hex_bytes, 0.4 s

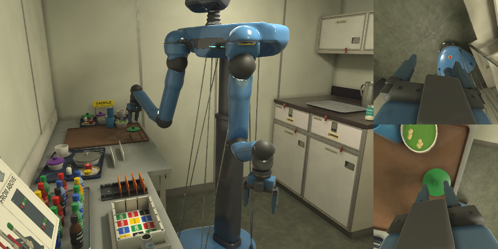R -376 485 1914, -20 95 24, 77 0 64, 40. L 268 580 957, 0 100 0, -88 0 47, 94. Base. Camera 1445, 0 26 96, 100 1 0

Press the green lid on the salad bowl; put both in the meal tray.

7967F4916800800800939800800800800800800000800800800
